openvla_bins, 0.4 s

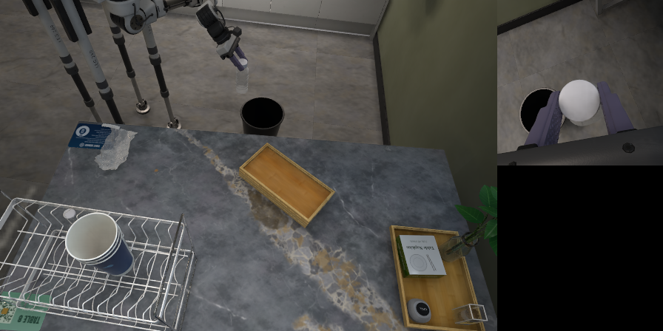R -24 -407 1302, 56 59 59, -29 80 -53, 40. Base. Camera 1704, 4 -54 -84

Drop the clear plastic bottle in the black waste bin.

127 143 152 128 128 128 86 128 128 128
